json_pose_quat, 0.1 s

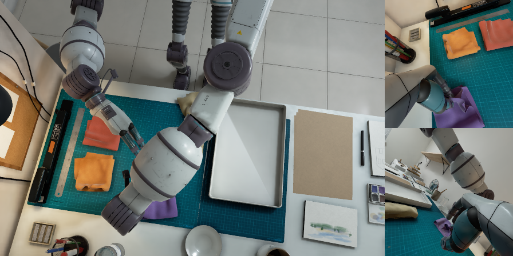R 667 -134 118, 36 37 -86, 59 63 51, 50, tips 21 23 153, 30 93 155, 6 93 155. L 847 -79 39, -26 49 -83, -28 79 55, 0, tips 20 -48 154, 30 -67 156, 6 -64 154. Base. Camera 871 78 1038, -29 -3 -96, -14 99 1
{"right": {"position": [0.667, -0.134, 0.118], "rotation": [0.103, 0.356, 0.896, 0.246], "gripper": 0.050, "thumb": [0.021, 0.023, 0.153], "index": [0.030, 0.093, 0.155], "middle": [0.006, 0.093, 0.155]}, "left": {"position": [0.847, -0.079, 0.039], "rotation": [0.086, 0.174, -0.941, -0.276], "gripper": 0.000, "thumb": [0.020, -0.048, 0.154], "index": [0.030, -0.067, 0.156], "middle": [0.006, -0.064, 0.154]}, "base": [0.000, 0.000, 0.000]}

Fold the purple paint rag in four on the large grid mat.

{"right": {"position": [0.667, -0.135, 0.118], "thumb": [0.021, 0.022, 0.153]}, "left": {"position": [0.846, -0.077, 0.040], "rotation": [0.076, 0.168, -0.944, -0.272], "thumb": [0.021, -0.049, 0.154], "index": [0.030, -0.068, 0.155], "middle": [0.006, -0.068, 0.155]}}
